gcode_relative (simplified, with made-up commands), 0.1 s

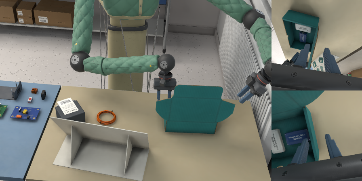R 728 133 977, 29 -2 -96, -10 -100 0, 40. L 864 470 1107, -8 -50 -86, 99 -10 -3, 34. Base. Camera 2065 -174 2147, -77 9 -63, 9 100 4

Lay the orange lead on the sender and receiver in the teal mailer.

T1 G91 G1 X-4.1 Y-22.8 Z-3.4 A0.0 B-0.3 C0.1 S40.2
